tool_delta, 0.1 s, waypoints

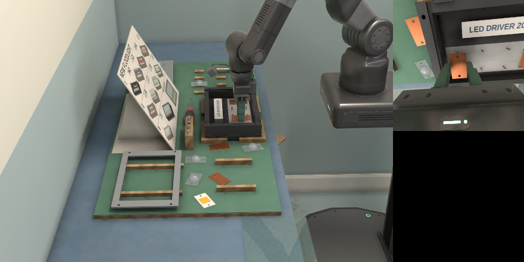R 112 856 1634, 0 100 0, 0 0 100, 33. Base. Camera 932, -1 49 87, 100 3 0

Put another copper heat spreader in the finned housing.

R500499510500500502495 B500499500
